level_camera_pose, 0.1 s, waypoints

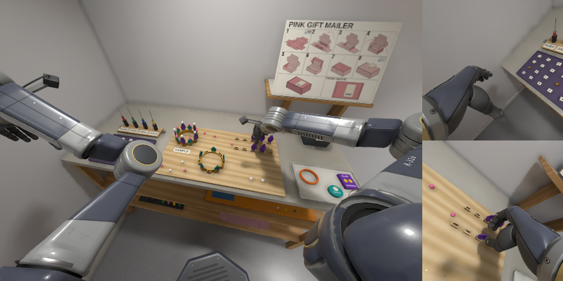R 221 495 499, 0 100 1, 19 -1 98, 23, tips 15 28 125, 23 66 126, 6 66 126, -10 40 66, -21 39 60. L -509 315 313, 0 100 -1, 89 0 -45, 96, tips 15 12 123, 21 -106 124, 4 -106 125, -13 -107 122, -28 -104 102. Base. Camera 594, 0 71 70, 100 0 0
R555624375500600501519499598023t500500500i500500500m500500500r500500500l500500500 L373579328500600499589500455096t500500500i500500500m500500500r500500500l500500500 B500500500

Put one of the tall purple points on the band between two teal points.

R556629375500600500519500598024r500500499 B500499500
